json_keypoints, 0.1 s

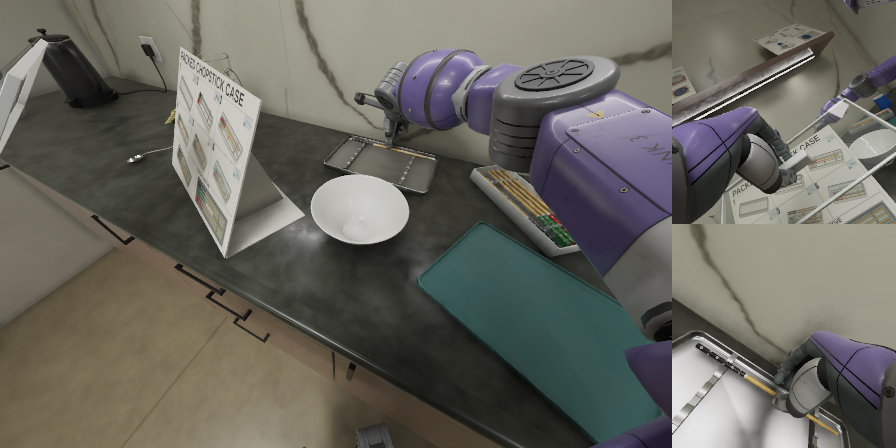R 754 -338 209, 7 -6 -100, 75 -66 9, 12, tips 15 33 124, 24 60 125, 7 61 125, -10 41 66. L 538 280 482, 24 -61 -76, -27 71 -65, 7, tips 16 -33 124, 21 -55 125, 4 -55 124, -12 -53 121. Base. Head -14 49. Camera 179 -19 556, 64 -16 -75, -25 -97 0
{"right": {"points": [745.1, -330.7, 328.6, 741.7, -327.3, 207.6, 765.9, -348.6, 210.7], "thumb": [15.2, 33.1, 124.0], "index": [24.1, 60.4, 125.0], "middle": [6.6, 60.7, 125.4], "ring": [-9.8, 40.6, 66.0]}, "left": {"points": [509.4, 353.1, 573.3, 534.0, 290.0, 473.3, 541.4, 270.8, 490.9], "thumb": [15.5, -32.9, 124.2], "index": [21.3, -55.2, 125.0], "middle": [3.9, -54.7, 124.5], "ring": [-12.4, -53.1, 121.0]}, "base": [0.0, 0.0, 0.000], "head": [-0.251, 0.851]}

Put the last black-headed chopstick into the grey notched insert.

{"right": {"points": [745.4, -330.5, 315.9, 742.9, -327.4, 194.8, 766.9, -348.7, 198.1], "thumb": [15.3, 33.4, 124.0], "middle": [6.6, 60.6, 125.5], "ring": [-9.8, 40.7, 65.5]}, "left": {"points": [509.6, 353.2, 573.3, 535.1, 287.6, 475.7, 540.6, 273.4, 488.6], "thumb": [15.3, -48.9, 119.2], "index": [20.5, -45.5, 121.1], "middle": [3.7, -51.6, 123.6], "ring": [-12.3, -51.8, 120.0]}, "head": [-0.249, 0.851]}
